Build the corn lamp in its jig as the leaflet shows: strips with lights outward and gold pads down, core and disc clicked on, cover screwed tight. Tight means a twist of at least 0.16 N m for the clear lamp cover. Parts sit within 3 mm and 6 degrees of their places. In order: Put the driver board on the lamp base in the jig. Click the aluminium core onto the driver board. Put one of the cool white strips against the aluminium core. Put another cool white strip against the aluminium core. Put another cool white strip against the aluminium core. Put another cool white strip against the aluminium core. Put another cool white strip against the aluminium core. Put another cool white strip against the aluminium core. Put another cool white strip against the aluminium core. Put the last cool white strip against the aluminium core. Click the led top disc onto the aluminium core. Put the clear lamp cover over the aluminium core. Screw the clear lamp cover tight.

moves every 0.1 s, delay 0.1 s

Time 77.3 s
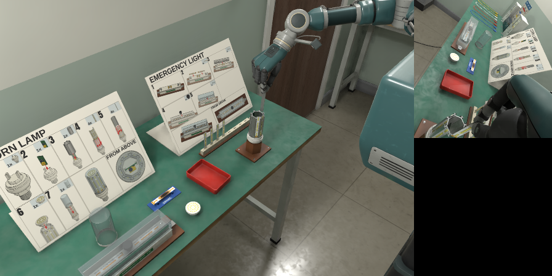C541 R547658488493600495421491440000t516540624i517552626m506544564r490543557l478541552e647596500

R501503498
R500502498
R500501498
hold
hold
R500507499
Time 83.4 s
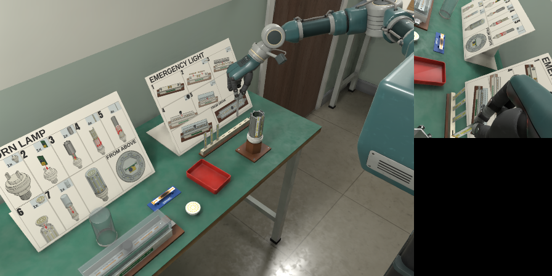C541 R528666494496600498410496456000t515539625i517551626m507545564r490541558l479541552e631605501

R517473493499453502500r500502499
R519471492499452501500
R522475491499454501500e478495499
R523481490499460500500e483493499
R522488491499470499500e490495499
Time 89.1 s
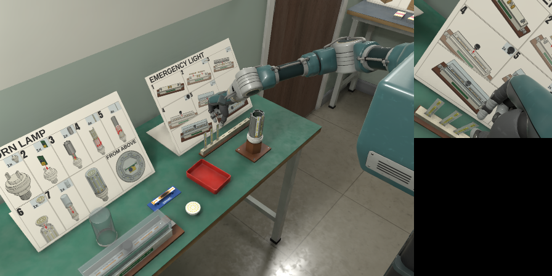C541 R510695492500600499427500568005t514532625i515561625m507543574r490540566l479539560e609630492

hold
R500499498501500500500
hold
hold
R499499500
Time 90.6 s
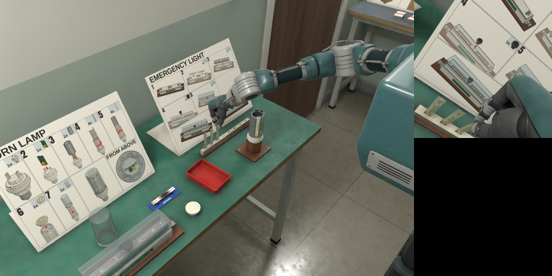C541 R510694492500600500427500568000t515540625i517553626m507543574r490540566l479539560e609629492

R506467497500473501500t501512497i501494498m500500497l501500497e520474515
R510469498501465501500m500500497r500500497l501500497e526472515
R512475497501461501500m500500497r500500497e523470513
R512480496500461501500e517467511
R510482497499464502500m500500497r500500497l500501498e510468508
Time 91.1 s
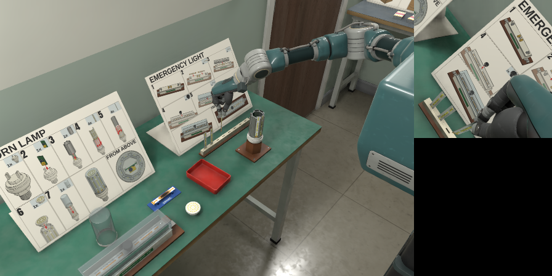C541 R514680491499600501402499520000t515540626i517552626m507543569r490540561l479539555e620614499

R510484498499467502500e507477505
R510485498500467501500
R511485497500465501500m500501498r499501498l500501499
R511484496499463502500
R511483496499459501500
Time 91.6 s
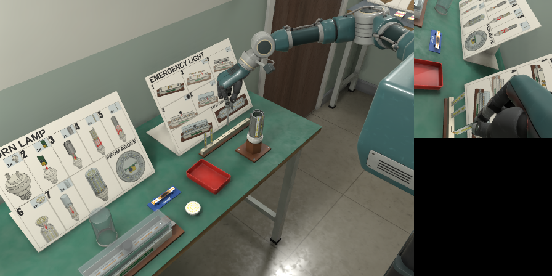C541 R520672491497600499409497458000t515540626i517552626m507544566r490541558l479540553e622609500

R513481496499453501500e476502497
R514479495498449501500r500502499l500501499
R515478496498447501500
R516478495499447500500
R517478495500447499500e459486489
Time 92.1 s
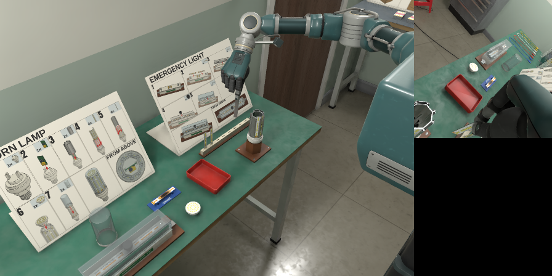C541 R527662490498600494476494403000t515540626i517552626m507545565r490543557l478542552e607609497

R520478495500448499500e465484490
R522480494500450499500e475479492
R521486495500459498500e483476495
R517495496500475498500e493481498
R511502497500488498500t502512496e499493499
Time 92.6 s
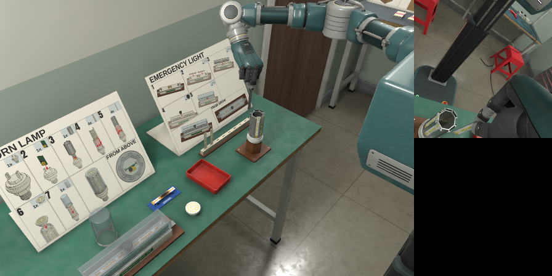C541 R537652488503600493556493418000t515540626i517552626m507545565r490543557l478542552e597598495

R506503499e498497500
hold
hold
hold
R499501497504501501500
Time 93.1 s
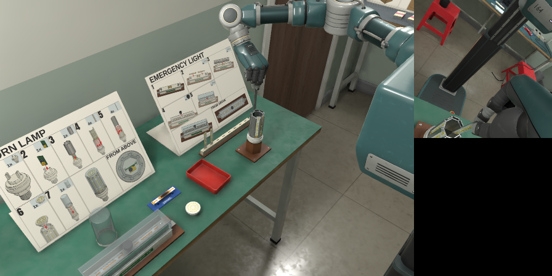C541 R540653488505600493561492421000t515540625i517552626m507545565r490543557l478542552e597597495

R499503497506502503500
R500505498
R500505499502500501500
R499506499
R500505498
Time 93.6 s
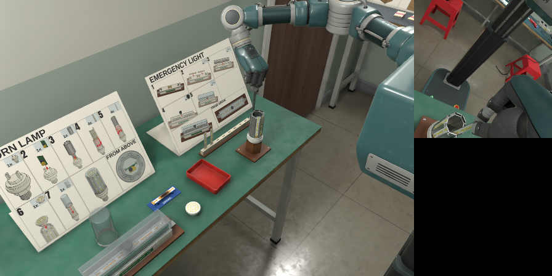C541 R539655488502600499560498420000t515540625i517552626m507545565r490543557l478542552e599597496

R500505498t503512496i500495498
R501504498
R501504498
R500503499
hold
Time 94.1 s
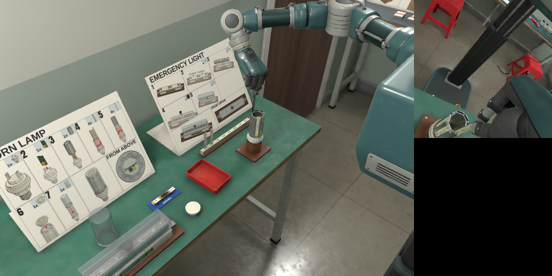C541 R539658488502600499560498420000t515540625i517552626m507545565r490543557l478542552e599599496

R500500498
hold
hold
R501507499
R501515499499500501500
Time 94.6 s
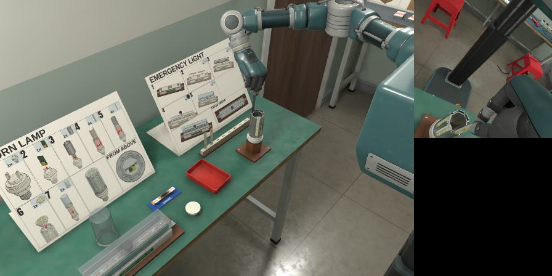C541 R539660488502600499560498420000t515540625i517552626m507545565r490543557l478542552e599600496

R501523499
R500527499e496512498
R500527499e495511497
R500524499t502510498i500497499e495511497
R501517499t501503499i500499500
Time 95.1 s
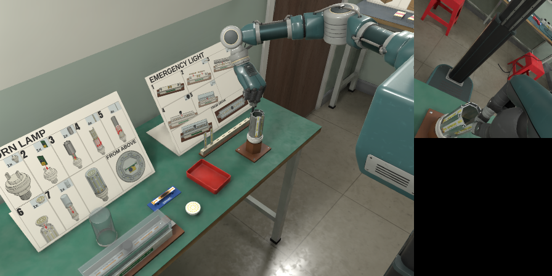C541 R539673488501600498560498420000t515540626i517552626m507545565r490543557l478542552e598605495

R501511499t500499500i500501500
R501505499i500501500
Rt500498500i500502501
R500500498t500498500i499504501
Rt501496499i499508501m500500501r500499501l500499501
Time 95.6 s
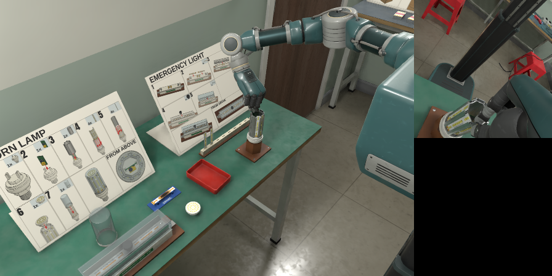C541 R540676488501600498560498420000t515537626i516554626m507545565r490543557l478542552e597607494

Rt501492499i499509500m500499505r500498503l500498504
Rt500496499i499507499m500500506r500499503l500499503
Ri500504499m500501504r500498504l501499505
Rm499501503r500499506l501499504
R498495499500505500500i500499500
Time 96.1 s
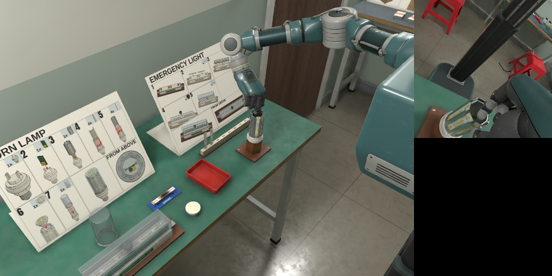C541 R540676488501600498560498420006t515532625i516562625m507545571r490540562l478540557e597607494

R493485498500516500500i500499500
R486483498500528500500m500500501l500500501
R480492498500540500500m500500501r500500501e510499504
R478502498500548500500
R479506498500551500500m500499501
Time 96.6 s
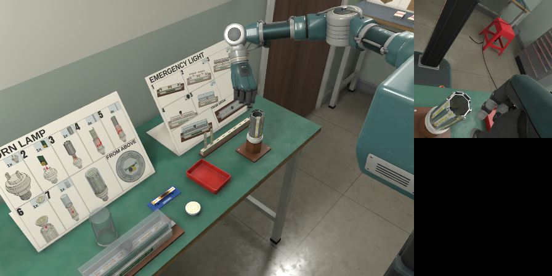C541 R531672488501600498508498400006t515532625i516561626m506545573r490540566l478539559e603607497

R481508498500551500500e527504508
R481509498500551500500m500499501
R482509497501550500500
R483510497501549500500m500500501e520492505
R484508498500545501500e512485504
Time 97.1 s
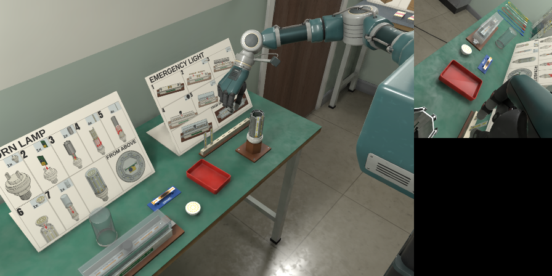C541 R521677487501600500425500434005t515532625i516561626m506544574r490540566l478539559e615606500

R487506497500537501500e503481502
R490506497501529501500e494477500
R490505497501526500500
R491505498500525500500
R492504497500524500500e488489497
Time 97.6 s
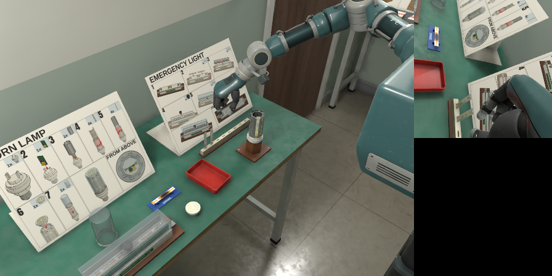C541 R515680487500600500401500485005t515532625i516561626m506544574r490540566l478539559e612593499

R493505497500523500500e494508499
R493506498500523500500e498522501
R491506499500525500500
R487509499500533499500e491537496
R483512497500541499500
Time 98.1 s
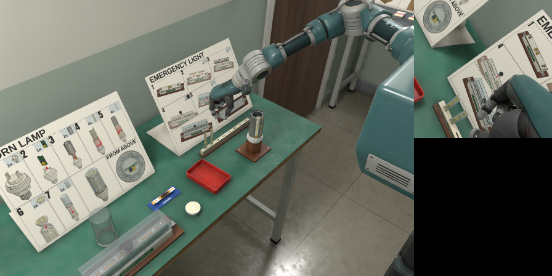C541 R510684487500600499405500532005t515532625i516561626m506544574r490540566l478539559e608603499

R484520497501538500500
R486524498501528500500
R492526498501515500500
R497522499
R501514499500501500500
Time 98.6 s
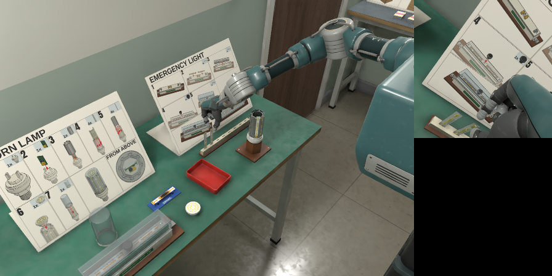C541 R504695486500600500427500568005t515532625i516561626m506544574r490540566l478539559e598617493

hold
hold
hold
Rt500505500i500495500
Rt500506500
Rt500506500i500495500
